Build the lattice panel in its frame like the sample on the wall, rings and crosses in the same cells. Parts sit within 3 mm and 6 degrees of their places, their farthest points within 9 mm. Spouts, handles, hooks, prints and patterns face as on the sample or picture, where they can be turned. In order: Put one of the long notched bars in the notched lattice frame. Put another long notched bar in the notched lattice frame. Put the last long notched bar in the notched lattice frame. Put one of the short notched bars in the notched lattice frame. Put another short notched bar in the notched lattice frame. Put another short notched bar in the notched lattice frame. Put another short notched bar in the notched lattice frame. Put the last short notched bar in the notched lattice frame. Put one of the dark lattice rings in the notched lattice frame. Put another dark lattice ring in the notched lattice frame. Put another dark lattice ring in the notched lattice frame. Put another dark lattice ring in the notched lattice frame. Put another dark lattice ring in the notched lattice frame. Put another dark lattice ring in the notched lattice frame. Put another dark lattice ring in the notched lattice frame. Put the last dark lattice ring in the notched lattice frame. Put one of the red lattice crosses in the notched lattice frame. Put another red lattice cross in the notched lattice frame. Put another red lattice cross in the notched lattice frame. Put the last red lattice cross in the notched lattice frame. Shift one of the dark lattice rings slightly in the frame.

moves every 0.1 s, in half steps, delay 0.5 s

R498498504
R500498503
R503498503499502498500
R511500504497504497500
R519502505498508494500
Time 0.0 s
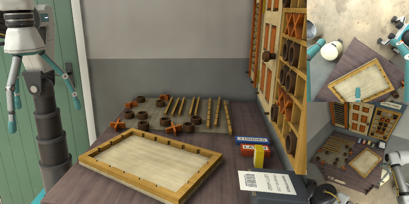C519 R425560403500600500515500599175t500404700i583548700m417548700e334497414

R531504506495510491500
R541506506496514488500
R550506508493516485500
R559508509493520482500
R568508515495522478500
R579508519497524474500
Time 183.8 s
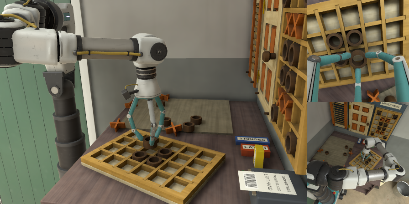C519 R492602444500600501477499597041t500474699i523514699m477514699e413516403

R500512503
R497512503
R498510504
R498510504
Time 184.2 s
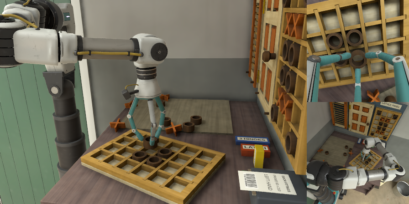C519 R492602444500600500477500597041t500474699i523514699m476514699e413516403

R500510503
R498512501
R498512501
R498512504
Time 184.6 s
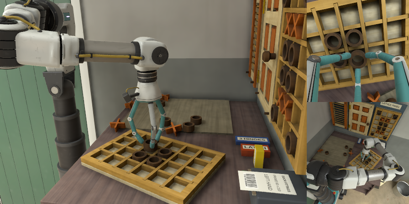C519 R492604444500600500477500597041t500474699i523514699m476514699e414517404

R498514504
R498514504
R498514501
R498514501
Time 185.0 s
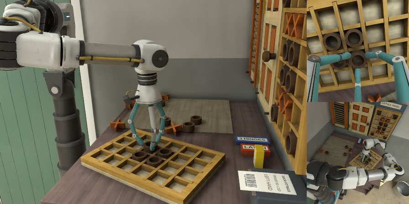C519 R492607444500600500477500597041t500474699i523514699m477514699e414518404

R498498501
hold
hold
hold
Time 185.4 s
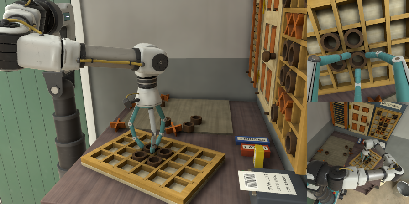C519 R492609444500600500477500597041t500474699i523514699m477514699e415519404

hold
hold
R500498503500500500500t500505499i492496498m507496498
Rt500501500i499500500m501500500
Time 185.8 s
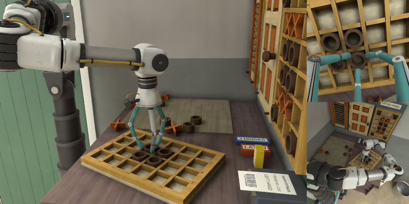C519 R492609444499600500477500597041t500474699i523514699m477513699e415519404

Rt500499500i501500500m499500500
Rt500498500i501501500m499500500
Rt500498500i502501500m498501500
Rt500498500
R497490503t500499500
R497476503i501501500
R499454511t500496500i504503500m496502500
R500434528t500495500
R504430556500498500500i504502501m496502501
R507442589t500498501
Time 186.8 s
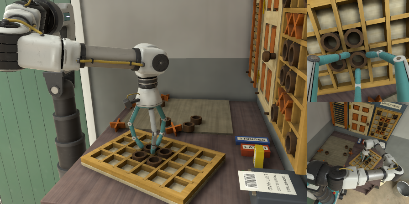C519 R492609444499600500477499597047t500470699i526515699m474515699e415519404

R509462613500496500500
R510480625500496500500
R511490629500496500500e579512534
R510496631500496500500e586510544
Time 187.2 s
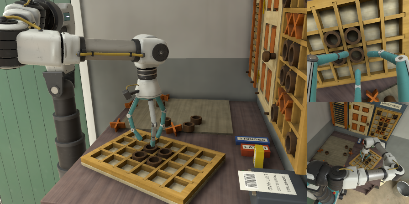C519 R492601447500600500477500597055t500466699i529517699m471517699e415517404

R510498631500496500500
R510498631500494500500
R510498631500494500500
R510498631500494500500
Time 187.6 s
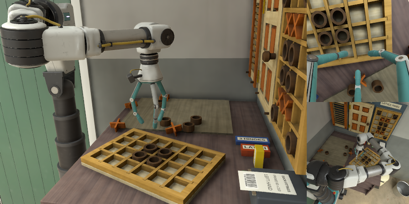C519 R494595466500600500475500597058t500465700i531518700m469518700e425518407

R510498631500494500500
R509498629
R509498629502496499500
R509498629502494499500e570506587
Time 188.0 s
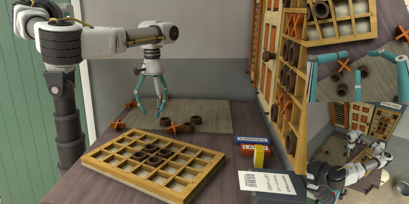C519 R496594489500600500472500596058t500465700i531518700m469518700e442520417

R510498631
R511496629500494500500
R510498631
R509498629502496499500
